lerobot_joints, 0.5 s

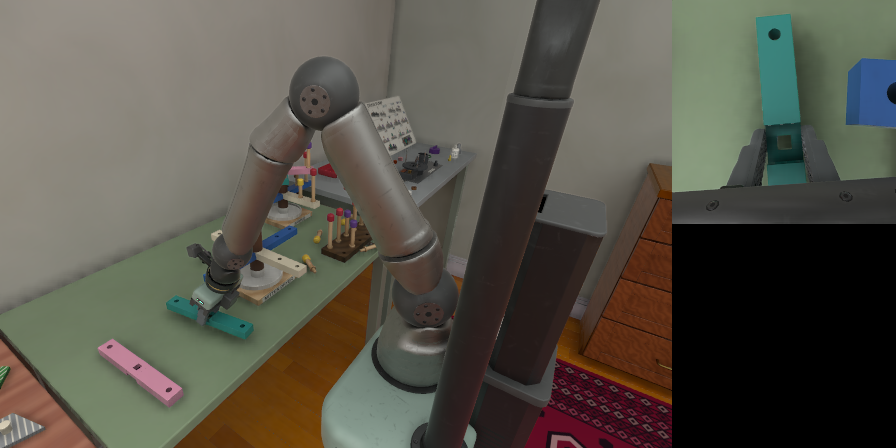R joints -28 24 -10 131 -38 1 49, 489 141 36, 42 7 -91, 16 -99 0, 32. Torso joints 464. Base. Camera -98 526 618, 48 -75 -46, -83 -55 4
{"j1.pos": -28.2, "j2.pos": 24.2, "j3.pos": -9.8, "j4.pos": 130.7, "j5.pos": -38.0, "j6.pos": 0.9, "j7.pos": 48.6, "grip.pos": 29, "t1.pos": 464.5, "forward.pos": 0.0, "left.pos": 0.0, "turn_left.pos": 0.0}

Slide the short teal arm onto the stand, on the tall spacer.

{"j1.pos": -18.5, "j2.pos": 9.0, "j3.pos": 3.9, "j4.pos": 127.2, "j5.pos": -30.2, "j6.pos": 24.5, "j7.pos": 53.4, "grip.pos": 0, "t1.pos": 464.1, "forward.pos": 0.0, "left.pos": 0.0, "turn_left.pos": 0.0}
